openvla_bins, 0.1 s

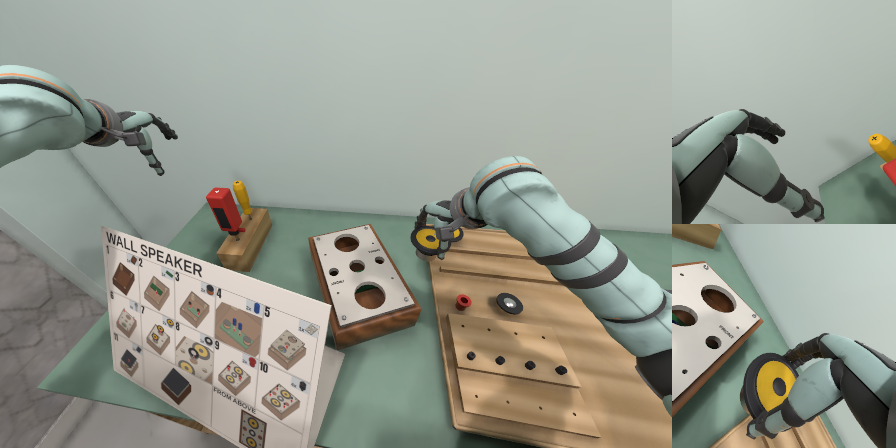R 194 30 489, 4 74 67, -23 -65 73, 73, tips 13 -4 105, 18 83 106, 3 82 105. L -352 -149 487, 1 43 90, 6 90 -43, 81, tips 13 8 104, 18 -86 105, 3 -87 105. Base. Head 9 29. Camera 522, -3 -74 -67

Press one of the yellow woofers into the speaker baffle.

114 128 127 128 118 119 185 128 128 128 128 128 128 128 128 128 128 128 128 128 128 128 255 128 128 128 128 128 128 128 128 128 128 128 128 128 128
